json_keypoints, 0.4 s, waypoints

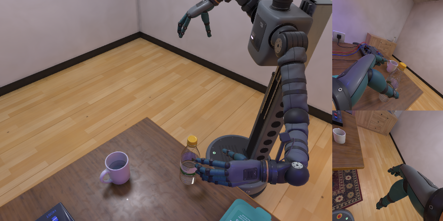R 378 30 353, 0 0 -100, 100 0 0, 96, tips 15 -12 123, 21 106 124, 4 106 125, -13 107 122, -28 104 102. L 368 524 189, 59 -70 -40, -81 -54 -25, 96, tips 15 12 123, 21 -104 125, 4 -106 125, -13 -107 122, -28 -103 103. Camera 522 954 769, -2 -74 -67, -100 3 0
{"right": {"points": [377.7, 29.9, 473.4, 320.2, 30.1, 353.2, 436.2, 30.0, 353.7], "thumb": [14.9, -12.0, 123.1], "index": [21.1, 105.6, 124.2], "middle": [3.9, 106.3, 125.3], "ring": [-12.6, 106.7, 121.6], "little": [-28.2, 104.3, 102.2]}, "left": {"points": [297.3, 608.6, 236.3, 321.2, 493.2, 174.1, 414.8, 555.4, 202.9], "thumb": [14.9, 11.9, 122.8], "index": [21.1, -104.0, 124.8], "middle": [4.1, -106.2, 125.5], "ring": [-12.7, -106.8, 121.8], "little": [-28.1, -103.0, 103.0]}}

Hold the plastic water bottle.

{"right": {"points": [377.8, 30.0, 473.4, 320.2, 30.1, 353.2, 436.2, 30.1, 353.6]}, "left": {"points": [288.4, 589.2, 152.7, 341.6, 470.7, 122.8, 416.6, 558.6, 132.9], "thumb": [14.9, 12.1, 122.6], "index": [21.2, -105.7, 124.1], "middle": [3.9, -105.8, 125.3], "ring": [-12.0, -107.2, 121.3], "little": [-28.3, -104.3, 102.2]}}
